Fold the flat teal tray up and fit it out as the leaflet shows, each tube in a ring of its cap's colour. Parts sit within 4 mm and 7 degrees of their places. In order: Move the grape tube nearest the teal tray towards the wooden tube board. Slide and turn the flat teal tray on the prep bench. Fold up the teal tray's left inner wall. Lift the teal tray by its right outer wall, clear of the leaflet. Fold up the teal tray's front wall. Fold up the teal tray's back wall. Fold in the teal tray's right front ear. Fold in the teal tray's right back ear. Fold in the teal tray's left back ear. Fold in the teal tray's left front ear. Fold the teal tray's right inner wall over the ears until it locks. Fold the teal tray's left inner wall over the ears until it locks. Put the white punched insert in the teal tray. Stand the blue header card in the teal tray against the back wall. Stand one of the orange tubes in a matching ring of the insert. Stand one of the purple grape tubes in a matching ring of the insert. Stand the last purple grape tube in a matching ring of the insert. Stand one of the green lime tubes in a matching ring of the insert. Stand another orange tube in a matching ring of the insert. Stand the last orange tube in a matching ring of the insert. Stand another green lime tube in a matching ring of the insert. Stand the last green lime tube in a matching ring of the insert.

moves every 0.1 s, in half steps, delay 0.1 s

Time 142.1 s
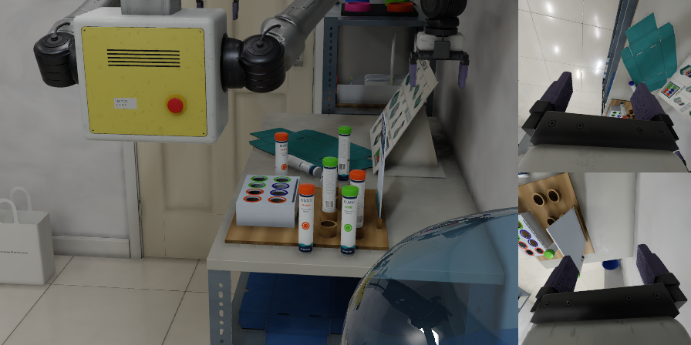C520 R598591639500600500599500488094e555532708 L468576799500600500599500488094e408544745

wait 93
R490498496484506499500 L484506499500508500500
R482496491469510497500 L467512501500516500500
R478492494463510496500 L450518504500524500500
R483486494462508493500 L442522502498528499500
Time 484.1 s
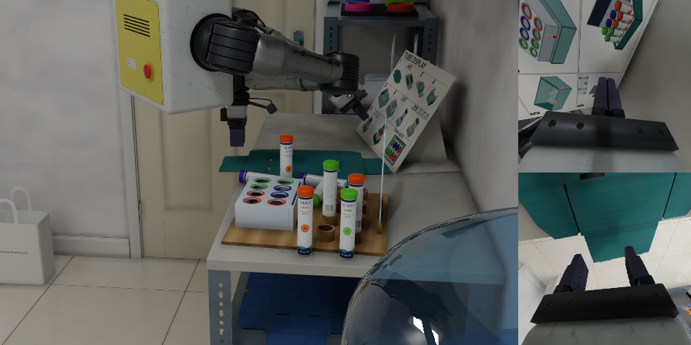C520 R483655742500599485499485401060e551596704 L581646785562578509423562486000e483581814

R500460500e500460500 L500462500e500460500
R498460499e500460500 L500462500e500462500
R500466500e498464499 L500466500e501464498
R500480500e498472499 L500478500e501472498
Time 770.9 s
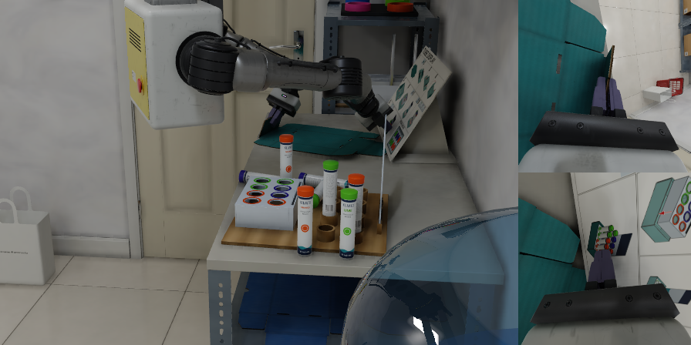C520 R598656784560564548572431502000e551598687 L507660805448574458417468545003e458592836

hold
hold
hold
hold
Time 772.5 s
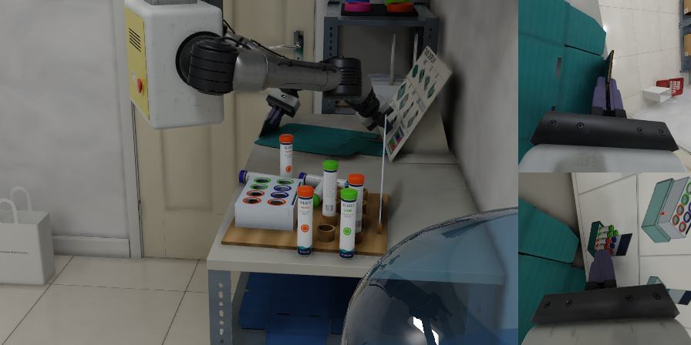C520 R599656784560565547573431502000e551598688 L507660803448574458417467545003e458592836

R530514486 L489506491
hold
hold
hold
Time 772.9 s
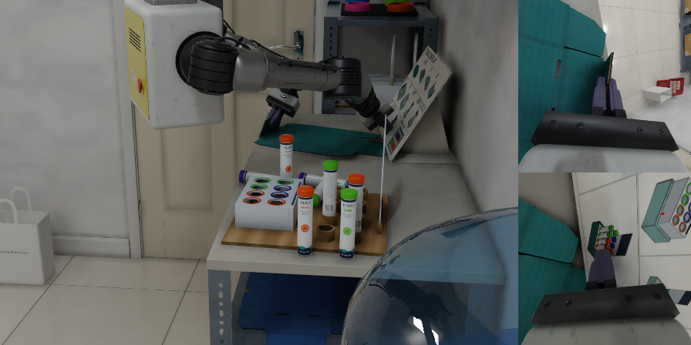C520 R599656784560565547573431502000e551598688 L507660803448574458417468545003e458592836

hold
hold
hold
hold
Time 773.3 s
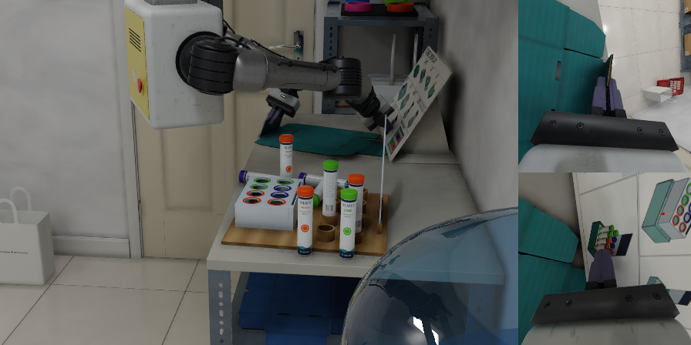C520 R599656784560564548572431502000e551598688 L507660803448574458417468546003e458592836

hold
hold
hold
L490506494
R527514486
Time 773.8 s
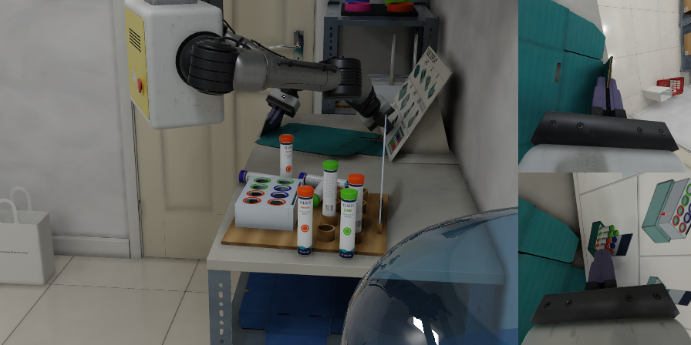C520 R599656784560564548572431502000e551598688 L507660803447574458417468546003e458592836

L488506493
hold
L488504493
R527514486
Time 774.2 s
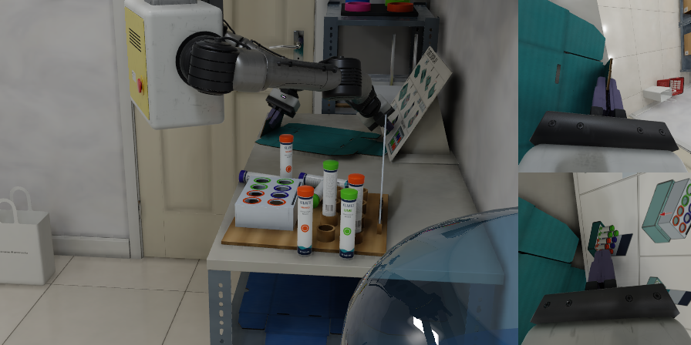C520 R600656784560564547572431502000e551598688 L507660802448574458417468546003e458592836

L488506493
R527514486
hold
R527514486 L488506493
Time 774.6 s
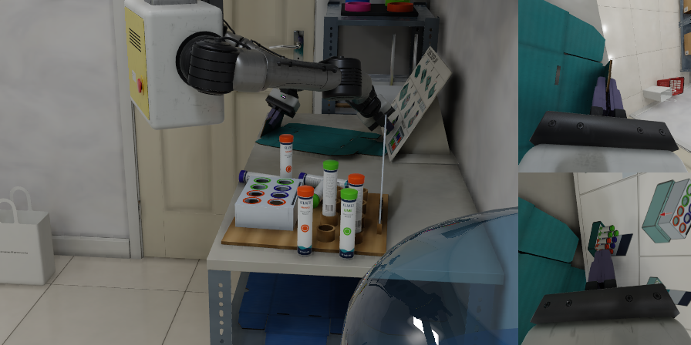C520 R600656784560564547572431502000e551598688 L507660802447574458418468546003e458592836

hold
L488506493
R527514486
L490504494
hold
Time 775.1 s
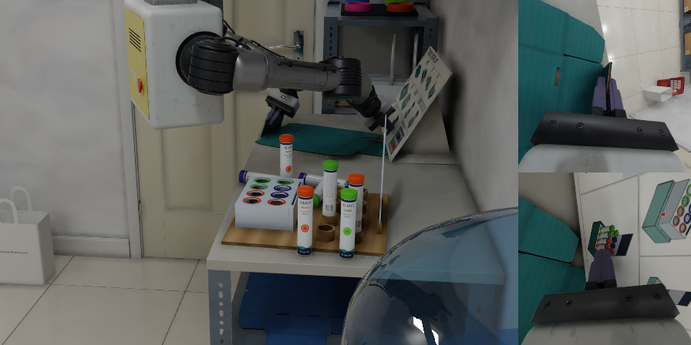C520 R600656784560564547572431502000e551598688 L507660802447574458418468547003e458592836

L490506494
hold
hold
hold
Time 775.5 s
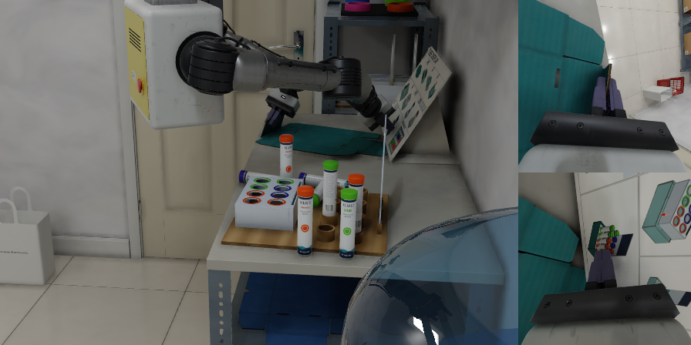C520 R600656784560564547572431502000e551598688 L507660802447574458418468547003e458593836

hold
hold
hold
hold
hold
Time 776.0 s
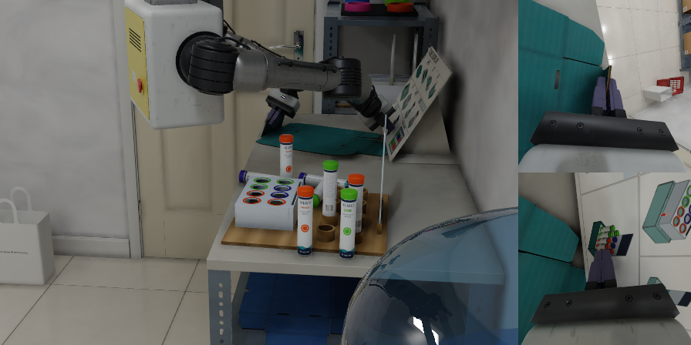C520 R600656784560564547572431502000e551598688 L507660802447574458418468547003e458593836

R525514487 L490506494
L488504493
R525514487 L488504493
L487504490
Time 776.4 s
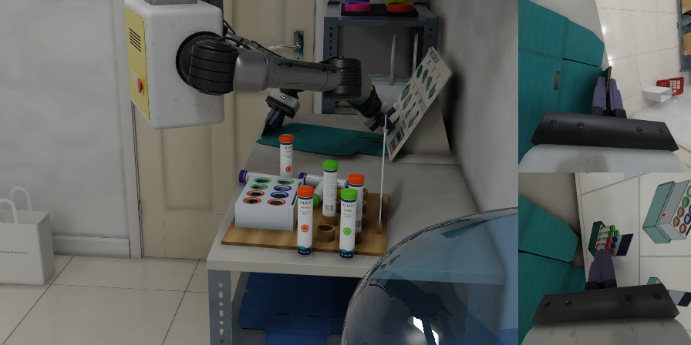C520 R600656784560564547572431502000e551598688 L506660801447573458418468547003e458593836

L487504490
L487504490
R526514488 L487504490
hold
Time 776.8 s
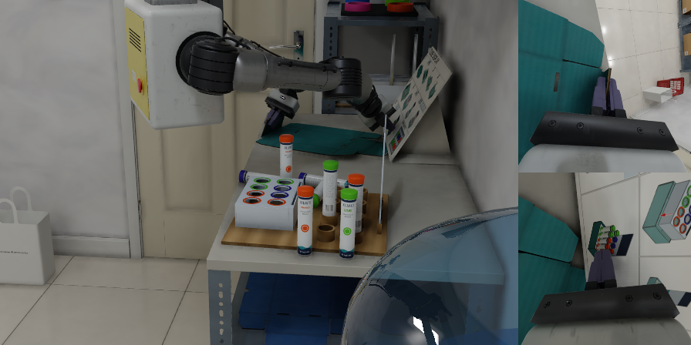C520 R600656783560564547572431502000e551598688 L506660800447573458418468547003e458593836

L487504490
L487504490
L487502490
L487502490
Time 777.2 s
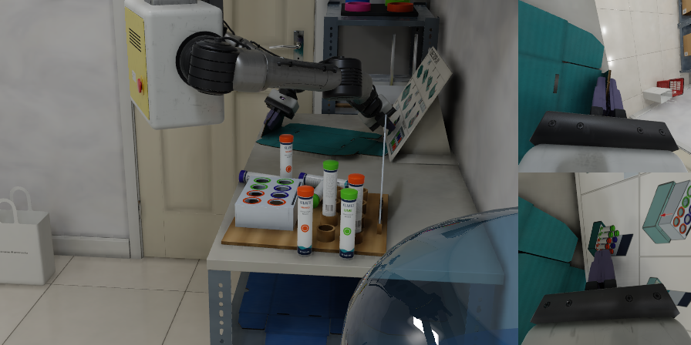C520 R601656783560565547572431502000e551598688 L506660799447573458418468547003e458593836

R527514491 L487504490
L487504490
hold
hold
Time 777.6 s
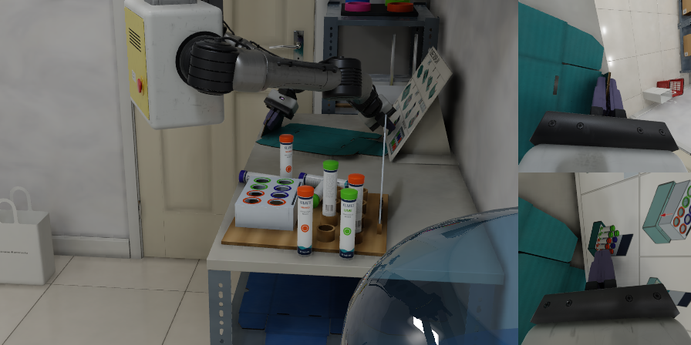C520 R601656783560565547573431502000e551598688 L505661799447574458418468547003e458593836

hold
hold
R525514490
hold
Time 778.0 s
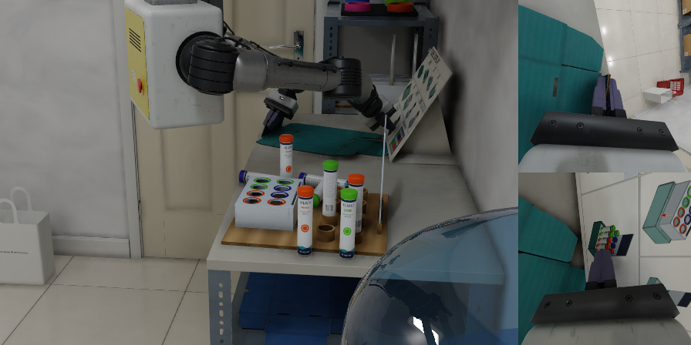C520 R601656783560565547572431502000e551598688 L505660799447573458418468547003e458593836

hold
hold
hold
hold
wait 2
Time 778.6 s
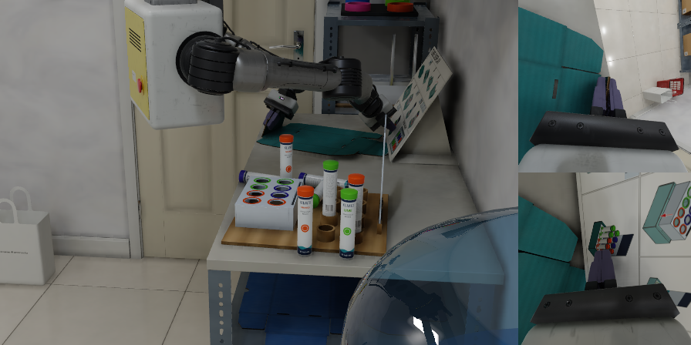C520 R601656783560565547572431502000e551598688 L505661798447573458418468547003e458593836

R521512489 L493502496501500506521
R518510490 L496500500
L497498501
R515508491 L501496503
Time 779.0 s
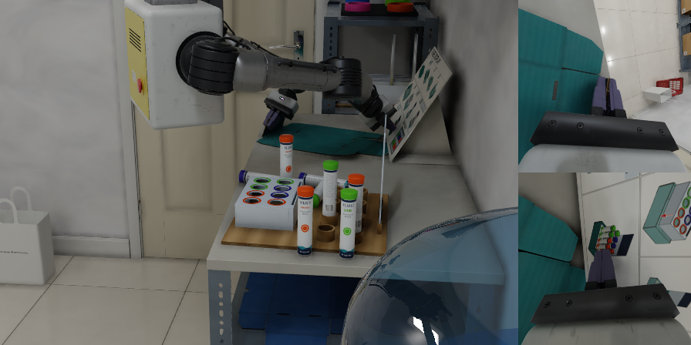C520 R601656783560564547572431502000e551599688 L505660799446573458418467548004e458593836

R514506492 L514480508
R511504493 L527462514
R510502492 L536444522
R510502492 L540436527e517472499
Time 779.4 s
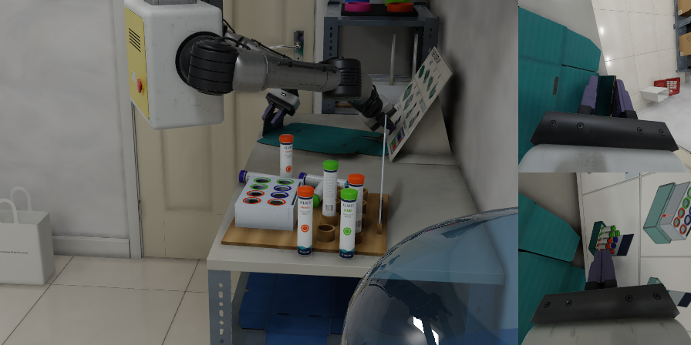C520 R601656783560564547572431502000e551598688 L508655801445572458419466547024e460591836

R509502494 L535444524e520474498
L524460517503494502500
L512480507523468519500
L504494500548438537500
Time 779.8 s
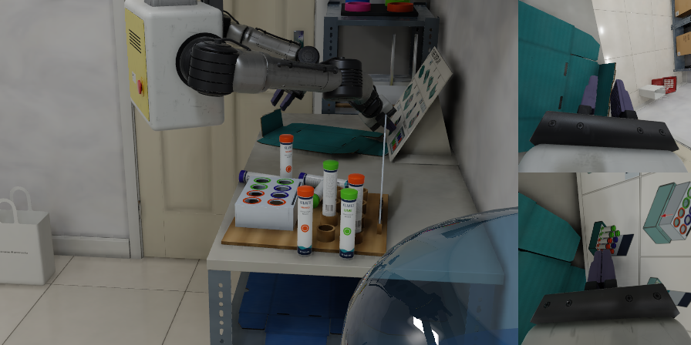C520 R601656783560564547572431502000e551599687 L514644806446573458417462542024e462586836

L501502498559424546500
L501500498559420546500e503482499
L503500499559420546500
L503502499560420547500
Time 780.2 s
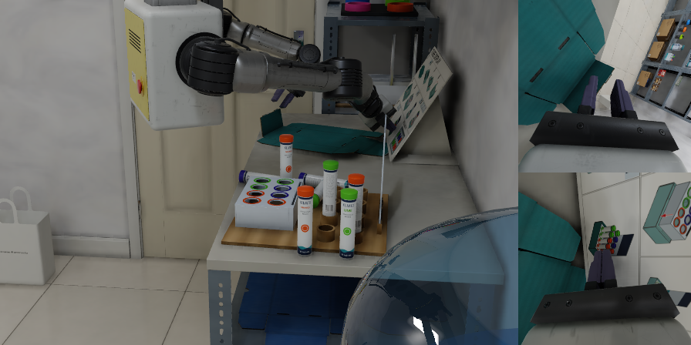C520 R601656783560564547572431502000e551598688 L514643806445572458431433473024e463583836

L503502499560422547500
L503500499559422546500e507480500
L503500499559420546500
L501498498560420547500
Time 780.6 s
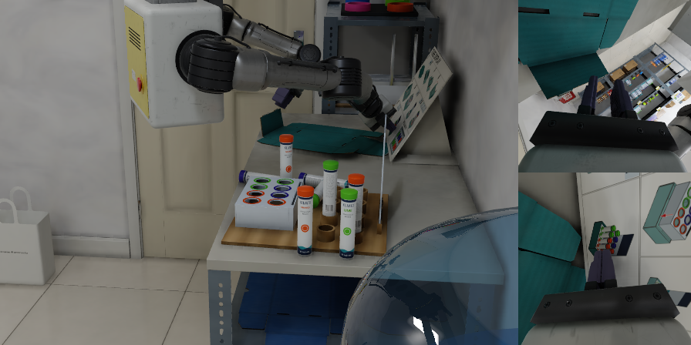C520 R601656783561564547572431502000e551599687 L514644806445572458488443419024e465580835

L501500498560422547500
L503502499560422547500e509482496
L503500499560420544500
L503500499560420544500
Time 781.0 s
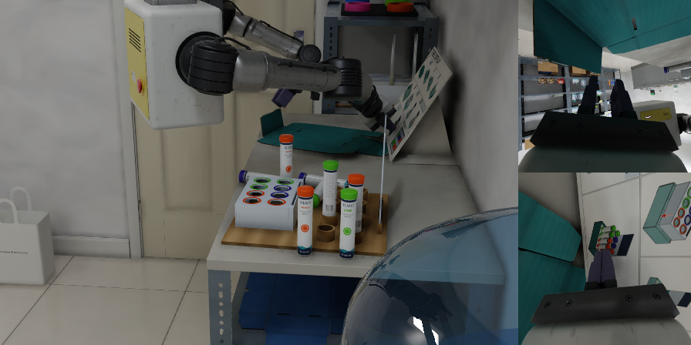C520 R601656783560564547572431502000e551598688 L514644806445572458552491415024e466576835

L501500498559420546500
L504500500555424544497
L509500508532442524500
L514500516509460501495
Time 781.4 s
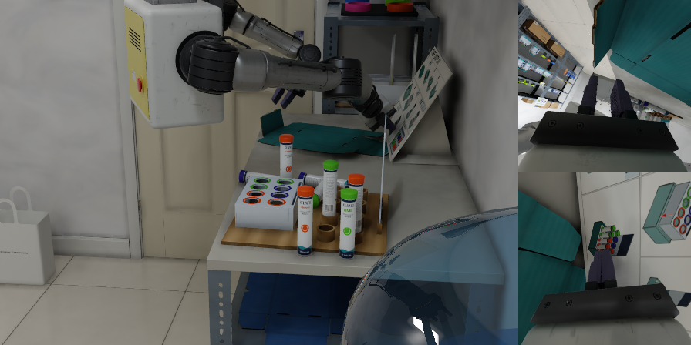C520 R601656783560564547572431502000e551598688 L514644806446573457584540462024e466574835

L517502522499466490500
L517502525497468486500
L519502523497468486497
L520502524497466486494
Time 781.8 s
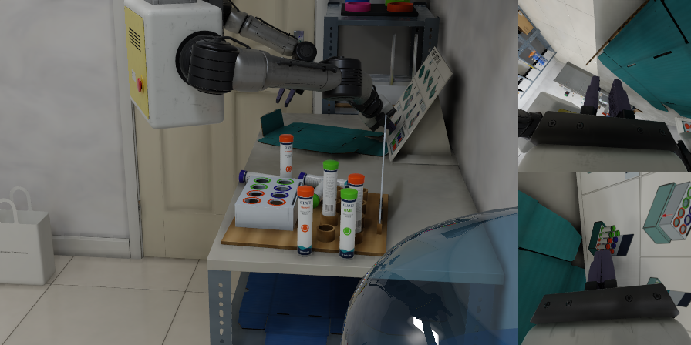C520 R601656783560564547572431502000e551598688 L518644811464575445593533485016e459576837

L520502524497466486500
L520500524497468486500
L520500524497468486500
L519500526497468486496
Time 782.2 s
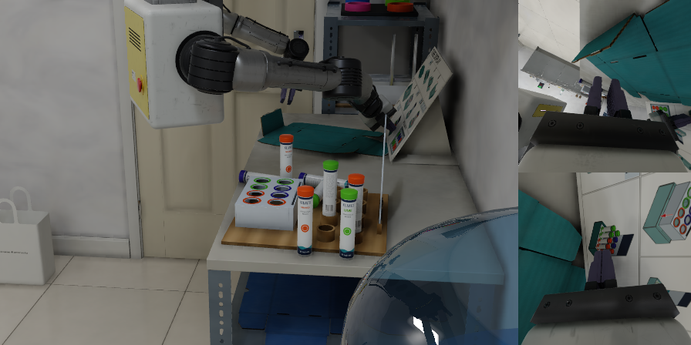C520 R601656783560564547572431502000e551598688 L522644817486576437597524508013e453578838

L519500526496466488500
L521500527496466488500
L522500525497468486500
L519500526497468486500
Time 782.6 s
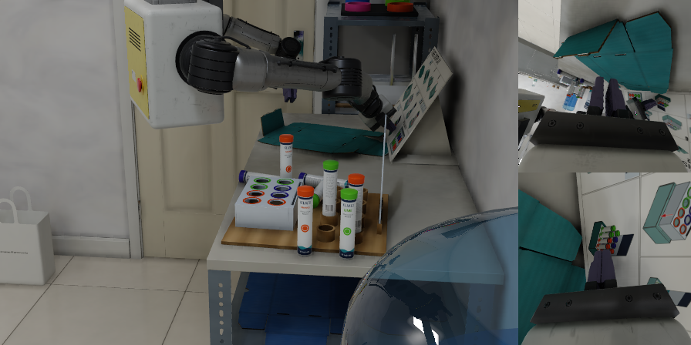C520 R601656783560564547572431502000e551598688 L526644823509575434594516531008e446579839

L519502526497466486500
L519504526497466486492
L517506522497468486500
L514512518496470488500
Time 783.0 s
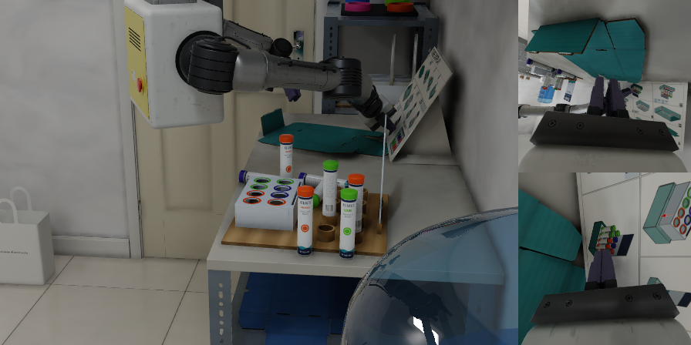C520 R601656783560564547572431502000e551598688 L530645828533571438584508553008e440581840

L513532513496470488500
L513548510497472489500
L509556505497474489500
L505556503499476490500
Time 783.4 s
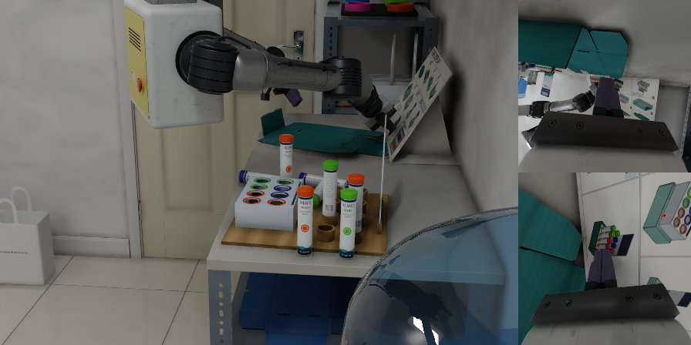C520 R601656783560564547572431502000e551598688 L532653831551566445571503570000e438585840

L503550502498478492500e488532497
L503540502498482492500e488532497
L502524501e494518499
L503506499501496498500
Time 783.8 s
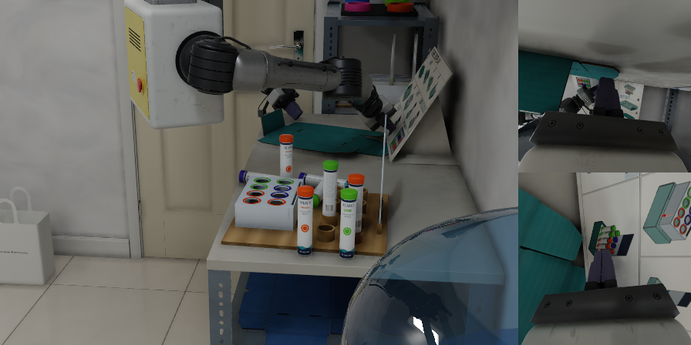C520 R601656783561564547572431502000e551598687 L532663832563562452560500580000e436591839

hold
hold
hold
hold
L504500498
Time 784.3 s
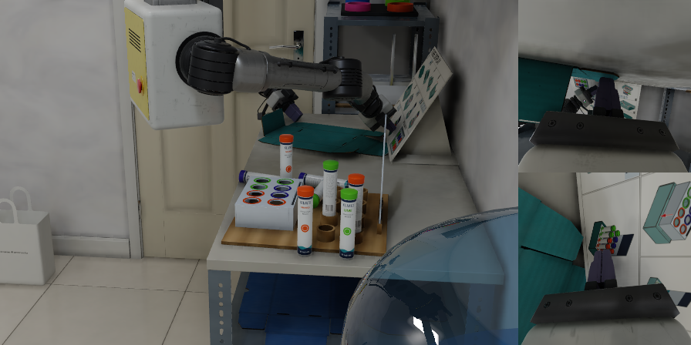C520 R601656783560564547572431502000e551598687 L532663832563562453560500580000e435591839

L506498499
hold
hold
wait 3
Le494512499
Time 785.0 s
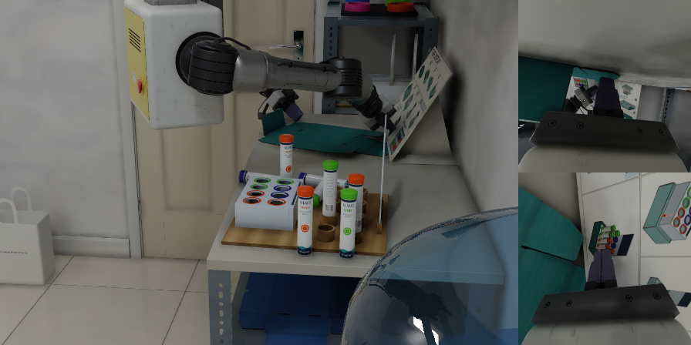C520 R601656783560564547572431502000e551598687 L533662832563562453560500580000e436591839

Le486526496
L501502498
Le490520496
Le489524495
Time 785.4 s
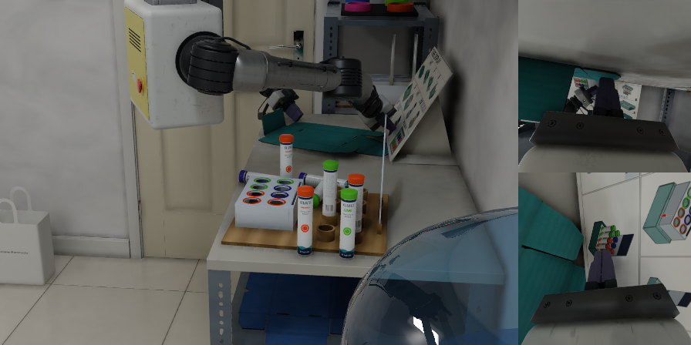C520 R601656783560564547572431502000e551598687 L533663832563562453560500580000e433595838

Le487526494
Le491526495
Le490524494
Le490524494
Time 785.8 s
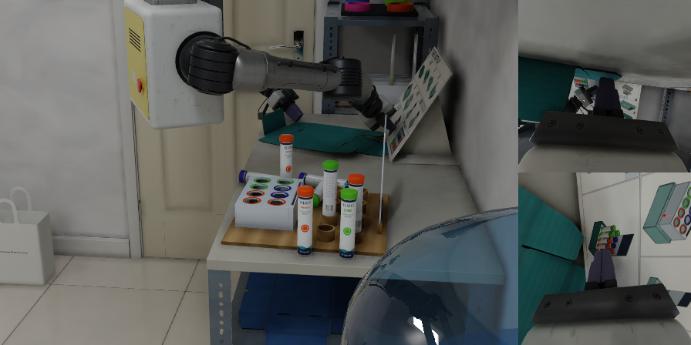C520 R601656783560564547572431502000e551598687 L533663832563562453560500580000e431601837

Le493528493
Le491528492
Le489528491
Le492530490
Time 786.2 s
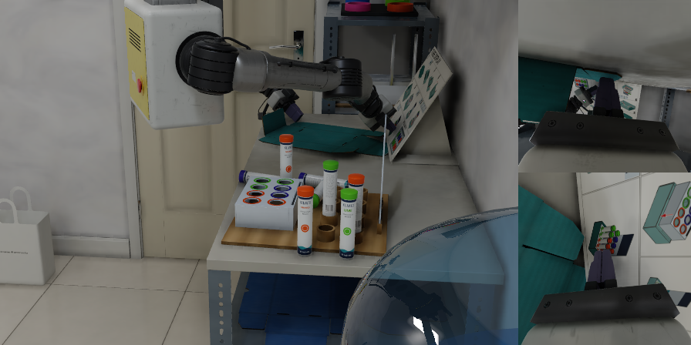C520 R601656783561564547572431502000e551598687 L533663832563562453560499580000e429607835

Le493534489
Le492536486
Le493540484
Le494544482
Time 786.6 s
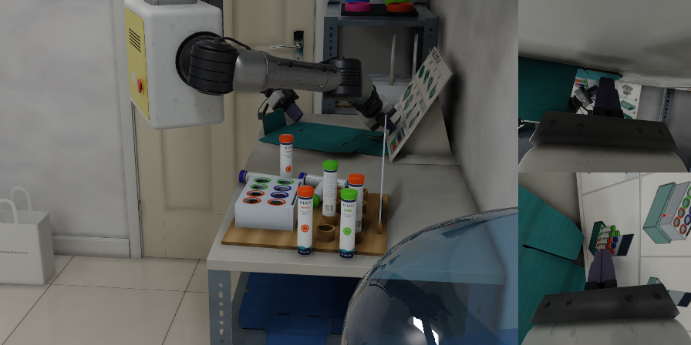C520 R601656783560564547572431502000e551598687 L533662832563562453560499580000e427614833

Le497548479
Le499550476
Le502552473
Le506556468
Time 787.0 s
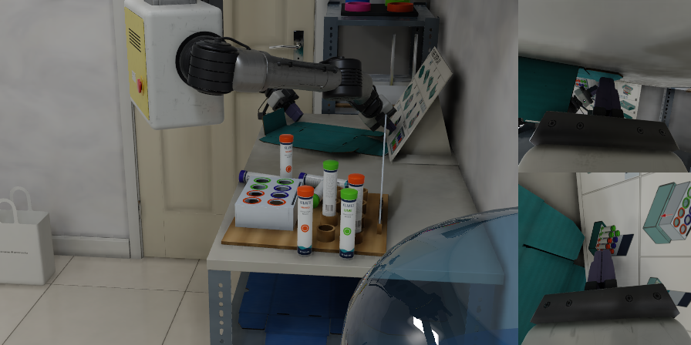C520 R601656783560564547572431502000e551598687 L533662832563562453560499580000e427625827

Le508554468
hold
hold
L502498501500500500500
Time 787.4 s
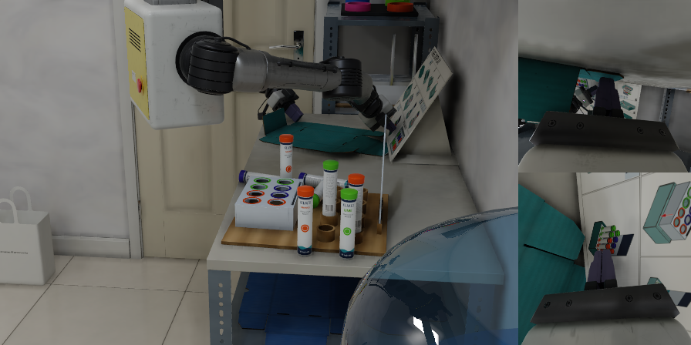C520 R601656783560564547572431502000e551598687 L533663832563562453560500580000e428632823

hold
hold
hold
hold
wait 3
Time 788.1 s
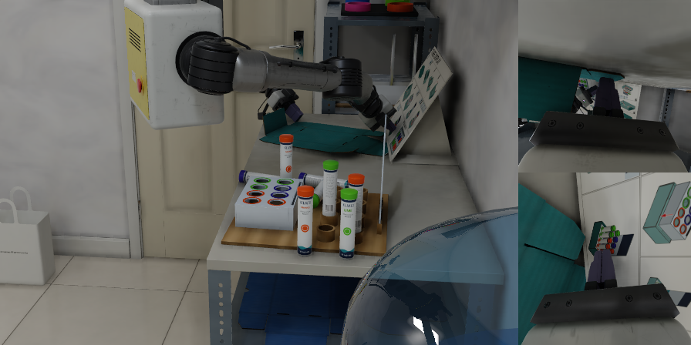C520 R601656783560564547572431502000e551598687 L533663832563562453560500580000e428632823

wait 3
L501500498
R512502496 L498500496
R515504495 L494500494500498500500
R518506494 L491500495
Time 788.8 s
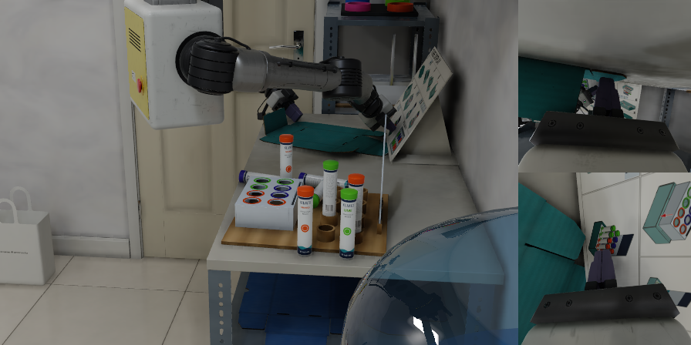C520 R601656783560564547572431502000e551598688 L532662831563562454559500581000e426632823

R522506495 L491500495498498499500
R525508494 L494500494498498499500
R528510494499502497500 L494500494500498500500
R530510493 L495498497500496500500
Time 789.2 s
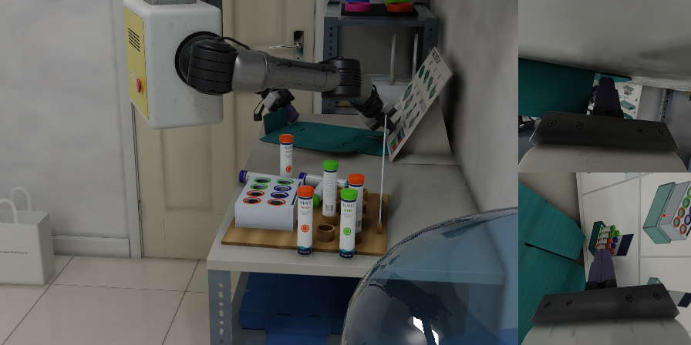C520 R601656783561564547572431502000e551598688 L529663830564562454558500581000e423631823

R535512493 L497498498
R537514493 L500498496
R540514492 L503500495
L504500493
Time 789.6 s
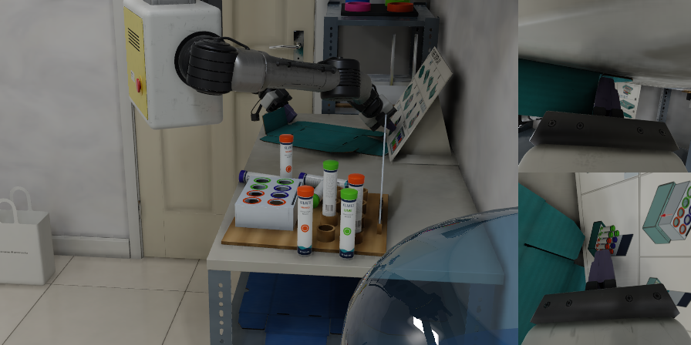C520 R601656783561565546572431502000e551598688 L527663830565561455557500582000e421631823

L504500493
L503500492
hold
L503498492
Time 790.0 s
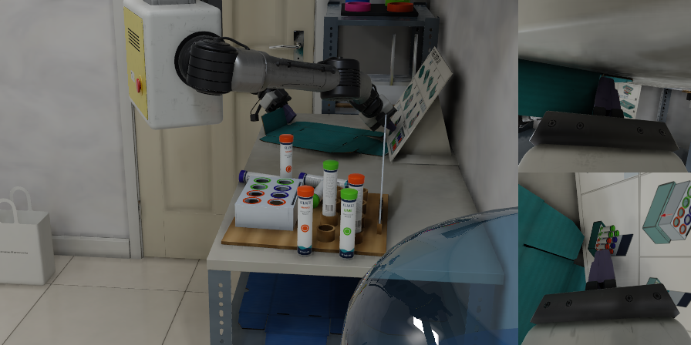C520 R601656783561565546572431502000e551598688 L527663829565561455557500582000e421631823

L504498490
L504500490
hold
L504502490
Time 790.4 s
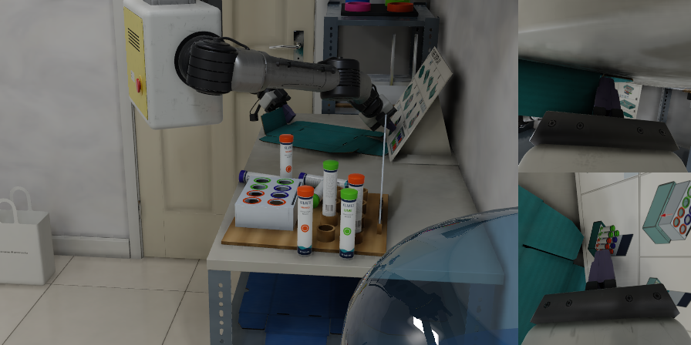C520 R601656783561565546572431502000e551598688 L526663829565561455557500582000e420630823

L504500490
L502500489
hold
L502502489
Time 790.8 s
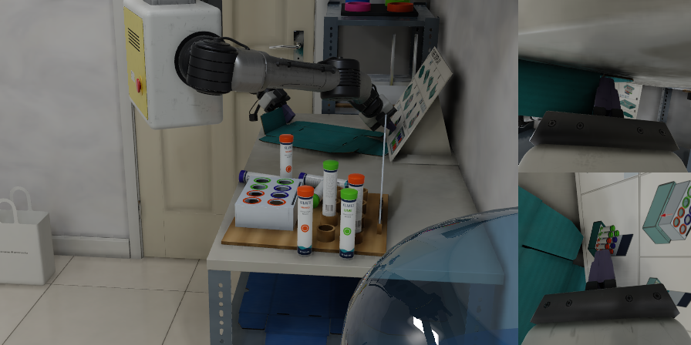C520 R601656783561565546572431501000e551598688 L526662829565561456557499582000e419630823

L502502489
hold
hold
hold
hold
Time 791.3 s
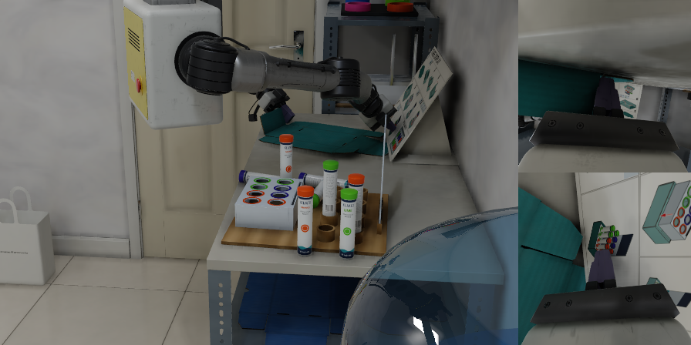C520 R601656783561565546572431502000e551598688 L525663828565561456557499582000e419630823

L504502490
hold
L503502488
hold
L503502488497498501500
L501502487
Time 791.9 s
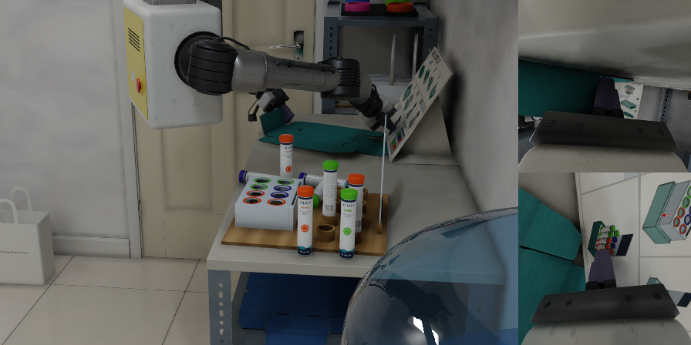C520 R601656783561565546572431501000e551598688 L525662828566561456556500583000e418630823

hold
L501502487
R540514492 L501502487499500502500
hold
